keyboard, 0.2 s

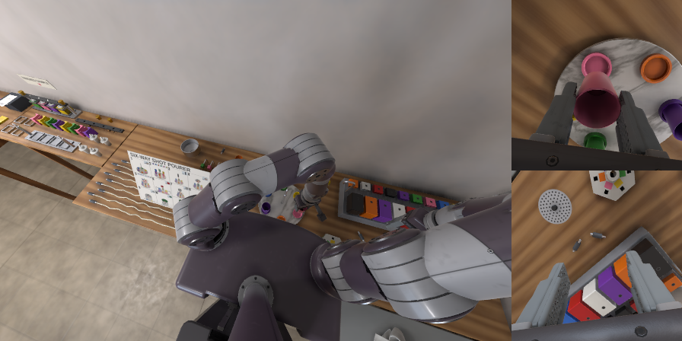R 476 587 95, 0 100 0, -65 -1 76, 62. L 216 781 242, 1 100 0, -97 1 -23, 43. Base. Camera 915, 0 87 49, 100 0 0

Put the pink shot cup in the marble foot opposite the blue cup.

L> d1 f12 x10
